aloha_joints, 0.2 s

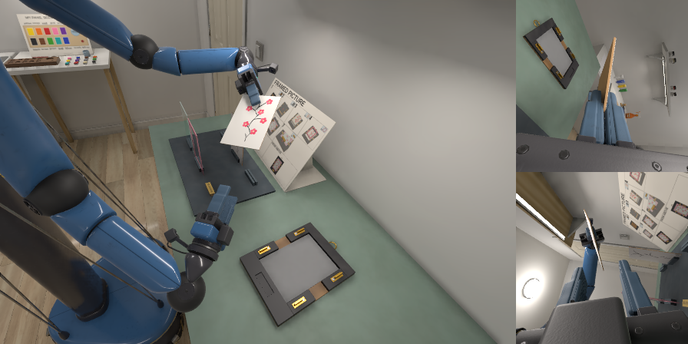R joints 53 3 66 105 -103 -30, 436 -338 191, 68 67 31, 36 7 -93, 44. L joints -14 46 47 73 -91 155, 616 -134 318, -24 -93 -29, -50 -14 85, 6. Torso joints 827. Base. Camera 292 -724 624, 38 65 -65, 88 -46 5
[-0.238, 0.802, 0.812, 1.280, -1.594, 2.709, 0.06, 0.924, 0.054, 1.145, 1.827, -1.800, -0.522, 0.46, 0.827, 0.000, 0.000, 0.000]

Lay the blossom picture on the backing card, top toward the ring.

[-0.237, 0.803, 0.805, 1.287, -1.592, 2.704, 0.00, 0.768, 0.054, 1.130, 1.948, -1.768, -0.617, 0.46, 0.827, 0.000, 0.000, 0.000]
